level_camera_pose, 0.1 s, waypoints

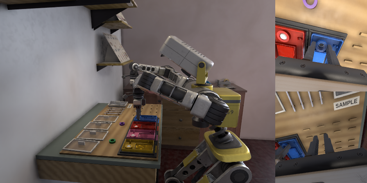R -28 338 1287, 0 100 0, 15 0 99, 17. L -1 426 1076, 0 100 0, 16 0 99, 32. Base. Camera 479, 0 24 97, 100 2 0
R493585572500600500515500599017 L500606519500600500516500599032 B500500500

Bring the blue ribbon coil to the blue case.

R493585572500600499514501599017 L500610519499600500514500599036
